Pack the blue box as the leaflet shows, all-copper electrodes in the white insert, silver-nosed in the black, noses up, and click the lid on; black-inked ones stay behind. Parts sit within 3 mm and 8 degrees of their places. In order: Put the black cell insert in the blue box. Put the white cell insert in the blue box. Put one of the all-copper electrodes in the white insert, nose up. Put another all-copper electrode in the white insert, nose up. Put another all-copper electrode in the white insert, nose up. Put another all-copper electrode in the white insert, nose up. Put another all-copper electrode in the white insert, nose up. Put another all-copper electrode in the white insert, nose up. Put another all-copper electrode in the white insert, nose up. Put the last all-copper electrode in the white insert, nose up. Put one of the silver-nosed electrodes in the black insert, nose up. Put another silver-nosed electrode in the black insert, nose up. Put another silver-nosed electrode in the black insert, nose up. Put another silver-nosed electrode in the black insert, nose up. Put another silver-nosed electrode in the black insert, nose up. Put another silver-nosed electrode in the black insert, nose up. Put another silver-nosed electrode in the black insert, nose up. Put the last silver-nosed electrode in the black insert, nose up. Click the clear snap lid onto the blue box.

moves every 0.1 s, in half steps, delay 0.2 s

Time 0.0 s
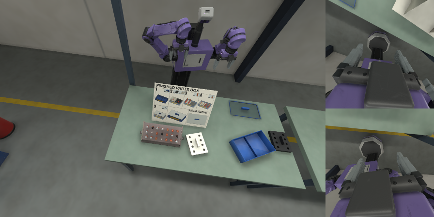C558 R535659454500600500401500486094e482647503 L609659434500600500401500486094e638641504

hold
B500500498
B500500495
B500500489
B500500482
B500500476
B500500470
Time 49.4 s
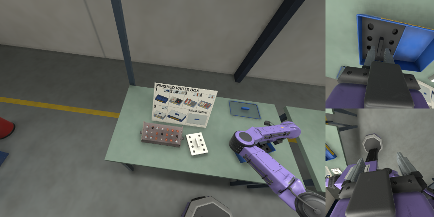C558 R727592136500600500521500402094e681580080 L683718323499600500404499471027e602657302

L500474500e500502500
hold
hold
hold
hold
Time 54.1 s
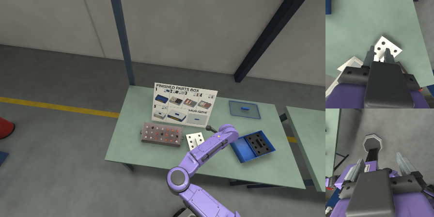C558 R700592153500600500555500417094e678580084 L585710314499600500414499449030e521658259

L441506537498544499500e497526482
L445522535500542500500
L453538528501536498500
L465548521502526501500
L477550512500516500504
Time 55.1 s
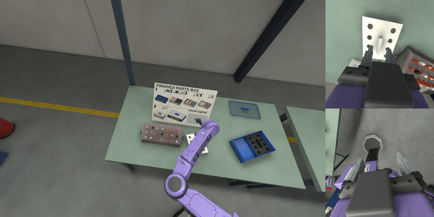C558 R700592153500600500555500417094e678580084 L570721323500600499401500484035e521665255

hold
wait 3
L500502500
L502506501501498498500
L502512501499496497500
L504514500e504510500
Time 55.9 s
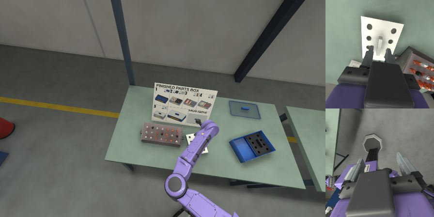C558 R700592153500600500555500417094e678580084 L570722323499600500401500484035e521665255

L502514501500496500500e504510500
L502514501
L500514500
L500514500
L500514500
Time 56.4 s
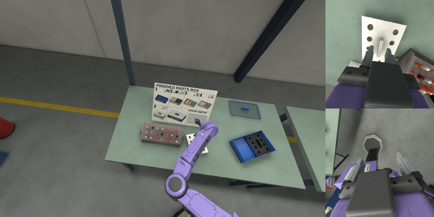C558 R700592153500600500555500417094e678580084 L571725323500600500402500482035e522667255

L500514500
L500516500
L500516500
L500516500
L500514500
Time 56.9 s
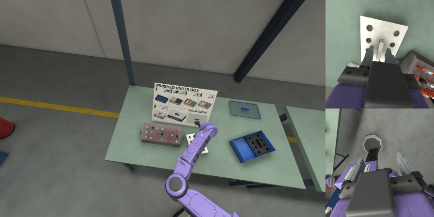C558 R700592153500600500555500417094e678580084 L571728323500600500402500481035e522668255

hold
hold
hold
L501500498500500500464
hold
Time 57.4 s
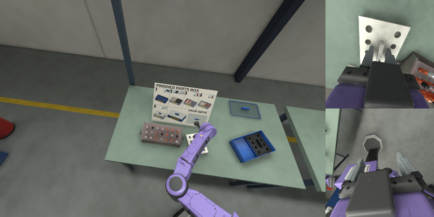C558 R700592153500600500555500417094e678580084 L571730323500600500402500481035e523668255

hold
hold
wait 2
L500486500
L500468500e498496499
L507440500e497486505
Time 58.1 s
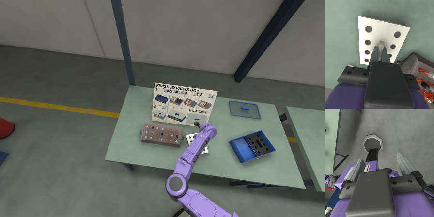C558 R700592153500600500555500417094e678580084 L571730323500600500402500481011e522668255

L520418498e499478513
L550412494
L581420492500498500500
L611442488500496500500
L628462487
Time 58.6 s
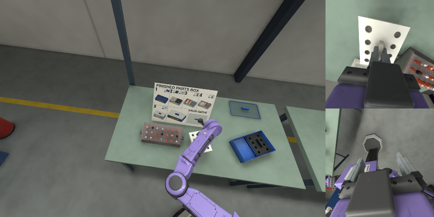C558 R700592153500600500555500417094e678580084 L577715323500600500402500481011e523663258

L638478485498496499500
L642484483498496499500
L642486483500494500500
L642486483
L641486485501496498500
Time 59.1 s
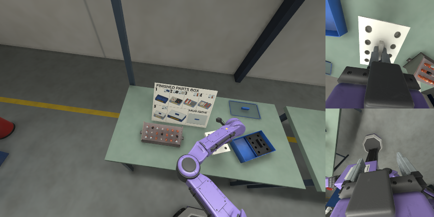C558 R700592153500600500555500417094e678580084 L605710320499600499402499478011e535646275

L641486485501496498500
L641488485501494498500
L641490485
L634496485502496497500
L622504485
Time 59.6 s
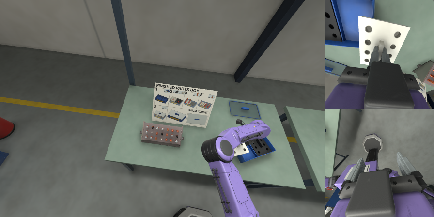C558 R700592153500600500555500417094e678580084 L633708317499600500403499475011e562623285

L599512488500498496500
L574520492499498497500
L547520495
L524520498
L510512499
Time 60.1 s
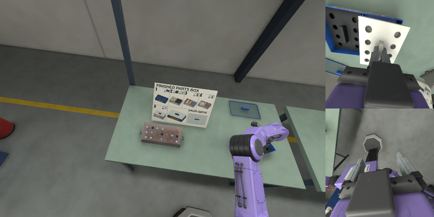C558 R700592153500600500555500417094e678580084 L652710314500600499404500473011e582621285

L502508501
hold
hold
hold
hold
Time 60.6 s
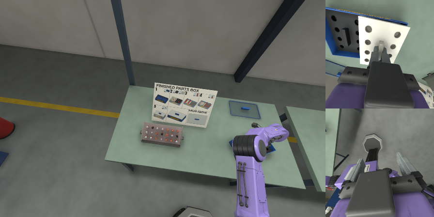C558 R700592153500600500555500417094e678580084 L654712315500600500404500473011e584622285

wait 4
L497496498502498501500
L493494496502496501500
L491494495501494503500
L493494496
hold
L497496498
L498498499
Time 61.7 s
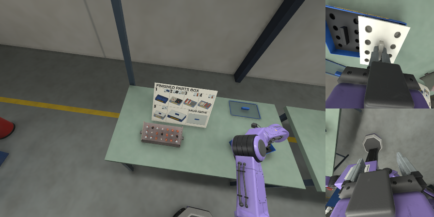C558 R700592153500600500555500417094e678580084 L652712314499600500405499470011e583621285

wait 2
L500502500
L501506498
L503510499500498500500
L503512499
L500512500
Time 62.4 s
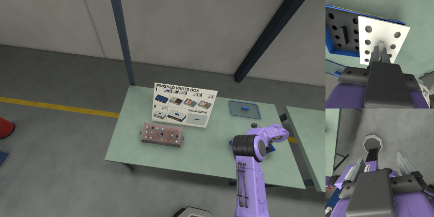C558 R700592153500600500555500417094e678580084 L652713314499600500405499470011e583621285

L500514500501500498500
L498514499
L498514499
L498514499
L498514499
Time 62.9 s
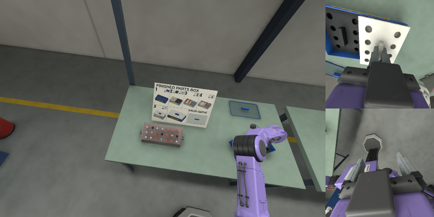C558 R700592153500600500555500417094e678580084 L652715314500600500405500470011e584622285

L500514500
L500512500
L498512499
L498514499
L498514499
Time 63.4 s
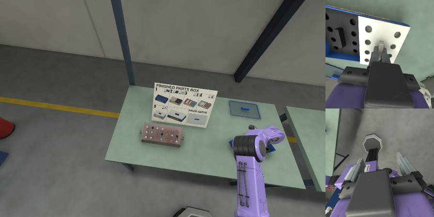C558 R700592153500600500555500417094e678580084 L652718314500600500405500470011e585623285

L498514499
L498512499
L498514499
L498514499
L498514499
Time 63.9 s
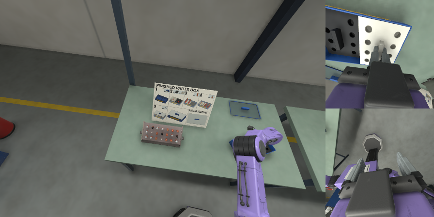C558 R700592153500600500555500417094e678580084 L652721314500600500405500470011e585624285

L498514499
L500514500
L500514500
L500512500e502510501
L500512500e502510501
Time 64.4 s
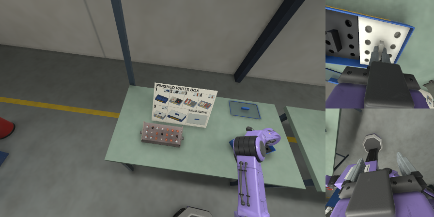C558 R700592153500600500555500417094e678580084 L652725314500600500405500470011e587626285

L500512500e503512502
L500514500
L500512500
L500508500
hold
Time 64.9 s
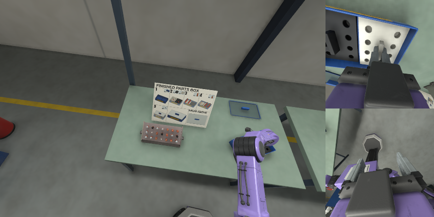C558 R700592153500600500555500417094e678580084 L652728314500600500405500470011e587628285

hold
hold
L498500499500500500516
hold
hold
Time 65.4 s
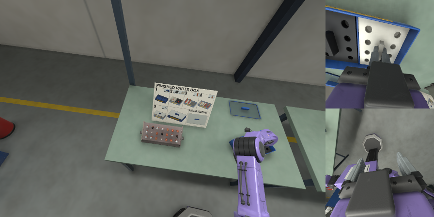C558 R700592153500600500555500417094e678580084 L652729314500600500405500470015e587628285

hold
L500496500
L500484500
L501466498
L501442498
L501420498
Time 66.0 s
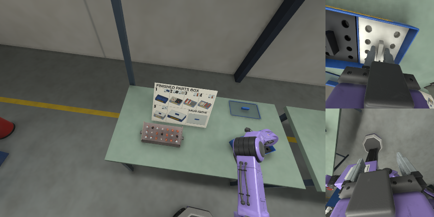C558 R700592153500600500555500417094e678580084 L652727314500600500405500470027e587627285

L502398501
L500386500499500502496e471458495
L500382500e467460493
L501388498
L501404498
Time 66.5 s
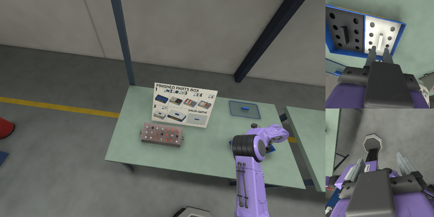C558 R700592153500600500555500417094e678580084 L652707314500600500405500470023e581619285

L501422498
L500442500
L500460500500500500503
L500478500
L500490500500500500495
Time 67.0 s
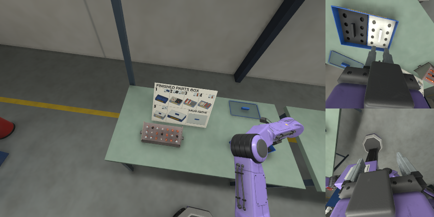C558 R700592153500600500555500417094e678580084 L652691314500600500405500470026e578613283

hold
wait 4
L498500499
L499504495497500501500
L495508485495500501500
L491516472487502502500e498498499
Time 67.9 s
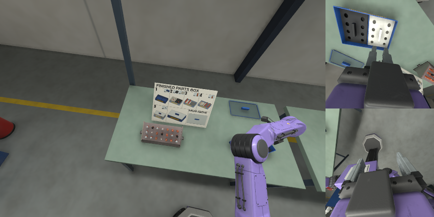C558 R700592153500600500555500417094e678580084 L652690313500600500405500470021e578613283

L486524457480502502500e501494498
L480532442473502503500e503488495
L475536428466500503500e503486495
L468538416459496504500e504484493
L463536409454492503500e504482493
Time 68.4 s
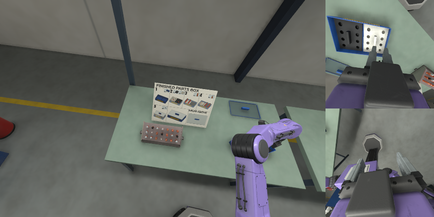C558 R700592153500600500555500417094e678580084 L649696303498599483405493471021e578612282

L458534406451486501500e502478492
L458528406447478499500e499476490
L457522410446470497500e500474488
L459514419446460494500e499472486
L464508435448450493500e497470485
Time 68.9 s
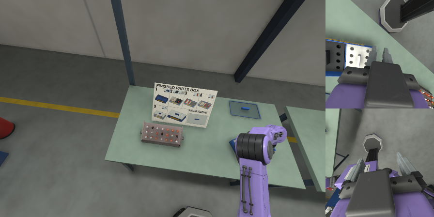C558 R700592153500600500555500417094e678580084 L641702286501588453408483465021e578607281

L468502456453440489500e496468484
L473498482460428489500e494466483
L474496513470418487500e490464481
L469494545481408489500e488462477
L458496575491402488500e485460475
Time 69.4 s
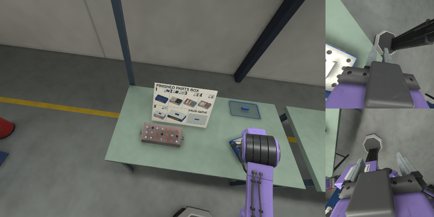C558 R700592153500600500555500417094e678580084 L634703278537568436432473432021e577600277

L442496603501396491500e483460474
L418496628510390494500e481460473
L383496645517386503500e480460470
L339500645518382513500e483462469
L296502629513384521500e487468471
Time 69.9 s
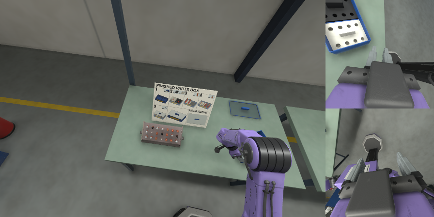C558 R700592153500600500555500417094e678580084 L618702301572567483497478402021e573592272

L265502602507386527500e492472474
L250496572504392528500e495476476
L251488542502400529500e500480479
L260478515498408527500e505482484
L277472490495416525500e510486487
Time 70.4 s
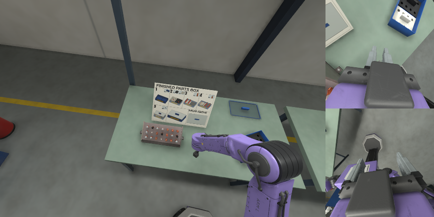C558 R700592153500600500555500417094e678580084 L570701319550578536569489428021e571587266

L299470471492424521500e512490491
L326468461490432517500e515494495
L356468458492442514500e515496497
L386470461493454512500e515498497
L415474467495466509500e513500498
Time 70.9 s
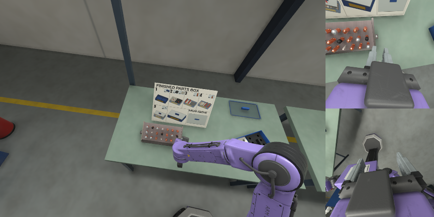C558 R700592153500600500555500417094e678580084 L532695312517585550596497471021e573584264

L442482476494476506500
L467488485496486502500
hold
hold
hold
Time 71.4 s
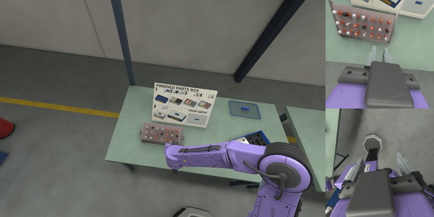C558 R700592153500600500555500417094e678580084 L522692308508587549599500485021e575584264

hold
hold
hold
L502502501
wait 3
L501510505
L503522511
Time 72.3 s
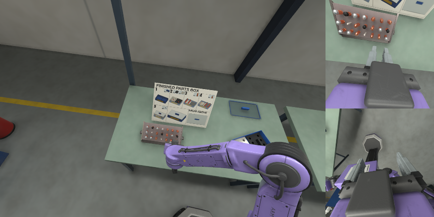C558 R700592153500600500555500417094e678580084 L523692309508587549599500485021e575584264

L503542523502500501500
L504556533
L506564538
L506562538
L503552530
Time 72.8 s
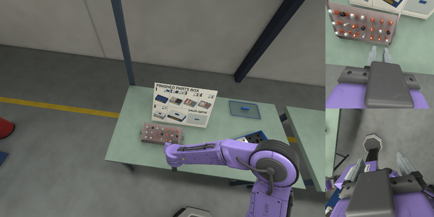C558 R700592153500600500555500417094e678580084 L523700313508587550599500485021e570589268

L503538523
L502526513
L502516508
L501508505
L501504503
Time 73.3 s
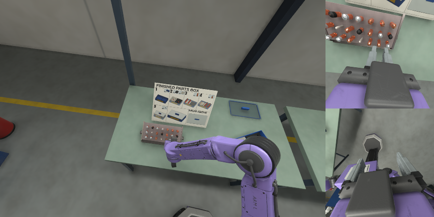C558 R700592153500600500555500417094e678580084 L524708318507586550599500485021e567594272

hold
hold
L500500500
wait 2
L498502499500498500500
L498502496500496500500
L498508496500494500500
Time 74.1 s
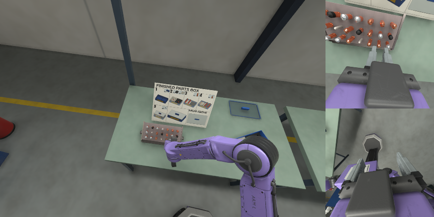C558 R700592153500600500555500417094e678580084 L524709318507586550599500485021e566594272

L497512501500494500500
L499520506
L501526514
L502534520
L503540523
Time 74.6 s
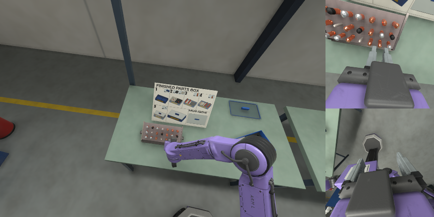C558 R700592153500600500555500417094e678580084 L524712319506586550599500488021e565596273

L503538523
L501536519
L503528515
L500520512
L501512505
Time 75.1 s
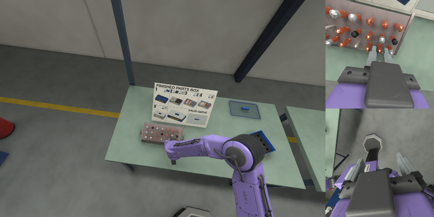C558 R700592153500600500555500417094e678580084 L524719323506587550599500488021e562601276

hold
hold
L500500500500500500479
hold
hold
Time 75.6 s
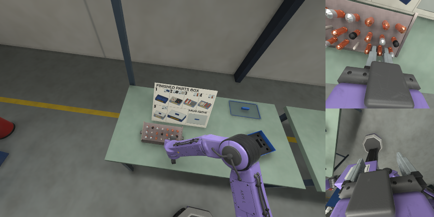C558 R700592153500600500555500417094e678580084 L524721324506587550599500488013e561603277

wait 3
L500488493
L497472485
L497448470
L499430462500498500500
L511412465496496500500
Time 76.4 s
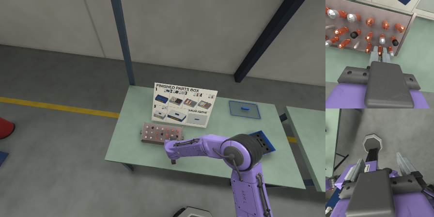C558 R700592153500600500555500417094e678580084 L524718322506587550599500488013e563600276

L527406477491494499500e573436459
L555406504487490499500e594444458
L579414527480486498500e611458460
L603428541479484497500e621476464
L617440545476482498500e626494467
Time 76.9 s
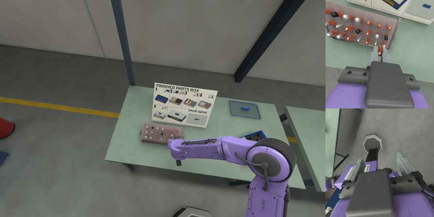C558 R700592153500600500555500417094e678580084 L533698320503590544600499495013e578588268

L627456539476482498500e623508467
L634468532478482499500e617518466
L639482523478484499500e607524467
L643492516480484498500e598528467
L645502510480486498500e586532467
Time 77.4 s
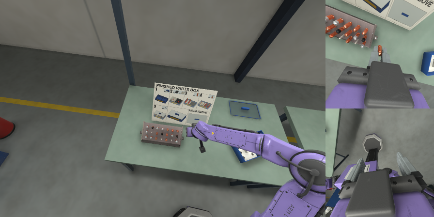C558 R700592153500600500555500417094e678580084 L556690327500595531600498506013e603589261

L645508506483486497500e577532466
L643516500483486497500e567534468
L643520497483486497500e561534471
L642524495485488498500e555536474
L641526492485488498500e548536477
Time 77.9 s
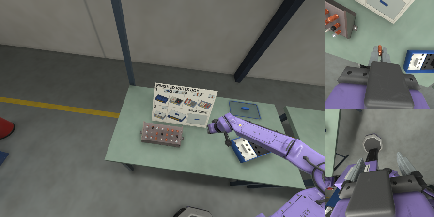C558 R700592153500600500555500417094e678580084 L586691329499598518599498517013e619596254

L640530489485488498500e542536480
L642534487486488496500e537538484
L640536486488490497500e535540488
L638540485488490497500e533544491
L629544485489490498500
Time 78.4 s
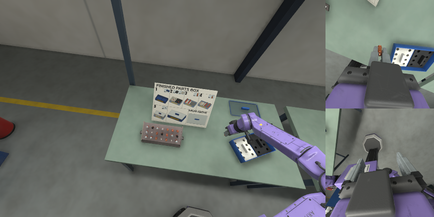C558 R700592153500600500555500417094e678580084 L615698327499600508597499525013e629604250

L616548484489492498500
L590552488492494498500
L563550491495496497500
L537544496497496498500
L517532498
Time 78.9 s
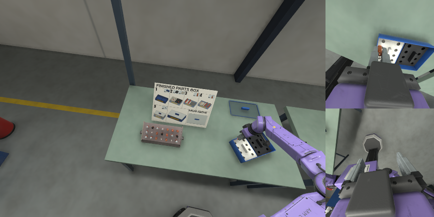C558 R700592153500600500555500417094e678580084 L638709324499600501595500530013e633613250

L507520500
L503512499
hold
hold
hold
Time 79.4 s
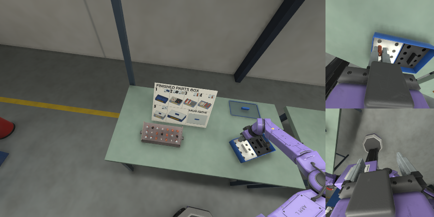C558 R700592153500600500555500417094e678580084 L640712324500600500595500531013e633616252

hold
hold
hold
L497498501
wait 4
L499510497
L500522496500502500500
L500540496
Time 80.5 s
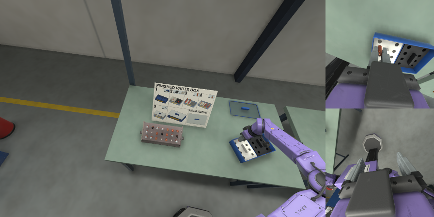C558 R700592153500600500555500417094e678580084 L639713324500600500595500531013e633616252

L501550498e505532507
L498554499e504534509
L500548500e503530506
L500540500e502528508
L500534500
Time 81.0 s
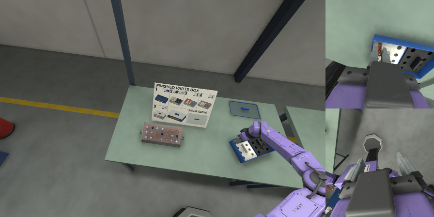C558 R700592153500600500555500417094e678580084 L640723324500600500595500530013e634621253

L498530499
L500524500
L500516500
L500508500
hold
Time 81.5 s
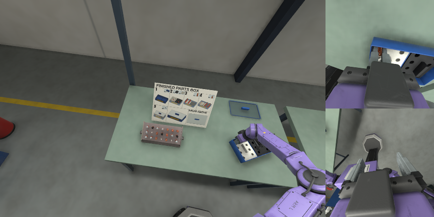C558 R700592153500600500555500417094e678580084 L639728324500600500595500530013e634625255

hold
hold
L500500500500500500515
L500500500500500500505
hold
hold
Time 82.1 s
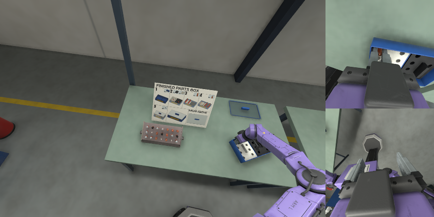C558 R700592153500600500555500417094e678580084 L639728324500600500595500530018e634626255

L500492500
L500478500
L496454500
L488428500
L465416505504502500500
L429420510506504501500e490440485
